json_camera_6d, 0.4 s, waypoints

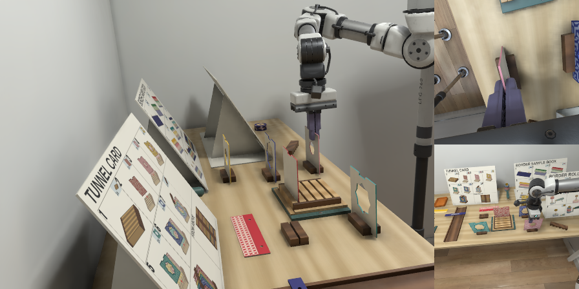R 262 -25 1137, 10 95 28, -99 13 -9, 2. Base. Camera 1235, -9 -95 -29
{"arm": {"position": [0.262, -0.025, 1.137], "rotation": [0.125, 0.272, -0.954, -0.988, 0.127, -0.093], "gripper": 0.002}, "base": [0.000, 0.000, 0.000]}

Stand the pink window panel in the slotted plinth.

{"arm": {"position": [0.257, -0.050, 1.123], "rotation": [0.124, 0.272, -0.954, -0.988, 0.126, -0.093], "gripper": 0.000}, "base": [0.000, 0.000, 0.000]}
